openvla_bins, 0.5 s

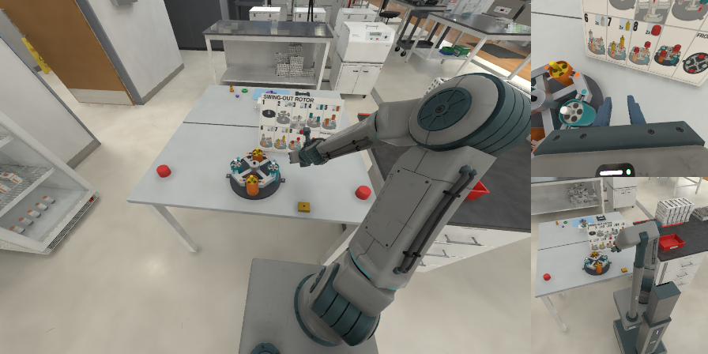R 136 -88 804, -17 -3 98, 97 -19 16, 28. Base. Head 6 50. Camera 689, 0 -64 -77

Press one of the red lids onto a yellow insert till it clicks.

216 164 115 127 146 150 65 128 128 128 128 128
